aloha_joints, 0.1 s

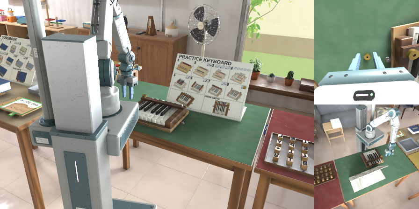R joints -15 37 -16 128 31 19 -4, 443 5 827, -1 0 -100, -40 -92 1, 38. Torso joints 540. Base. Camera -880 -396 1431, 89 16 -43, 18 -98 2
[-0.261, 0.645, -0.283, 2.241, 0.541, 0.327, -0.076, 0.34, 0.540, 0.000, 0.000, 0.000]

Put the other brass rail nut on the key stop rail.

[-0.216, 0.681, -0.207, 2.285, 0.583, 0.233, -0.105, 0.34, 0.540, 0.000, 0.000, 0.000]
